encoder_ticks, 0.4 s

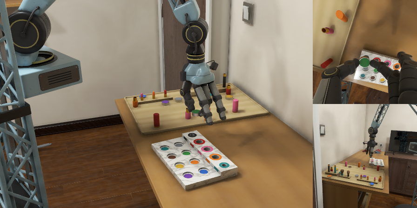R joints 32 36 -9 121 12 23 43, 481 -356 126, 0 -2 -100, -6 -100 2, 28, tips 0 -27 175, 30 99 175, 0 24 177, -30 99 175. Torso joints 609. Camera -385 -1217 690, 57 72 -41, 77 -64 -4
2415,2456,1945,3428,2184,2306,2536,28,0,-27,175,30,99,175,0,24,177,-30,99,175,609

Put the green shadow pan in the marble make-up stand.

2509,2477,1924,3460,2250,2262,2559,13,0,-18,172,30,99,175,0,12,173,-30,99,175,609
